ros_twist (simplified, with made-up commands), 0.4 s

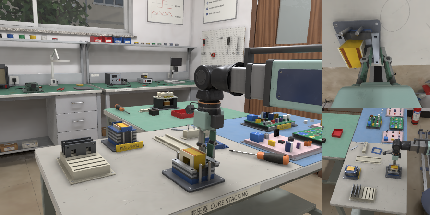R 581 -1 62, 0 0 -100, 0 -100 0, 20. Base. Camera 25 510 343, 83 -52 -19, -53 -85 2

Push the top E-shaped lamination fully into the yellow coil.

twist: {linear: {x: 0.001, y: -0.032, z: 0.033}, angular: {x: 0.03, y: 0.01, z: 0.00}}
gripper: {position: 0.020}
cmd_vel: {linear: {x: 0.000, y: 0.000}, angular: {z: 0.000}}
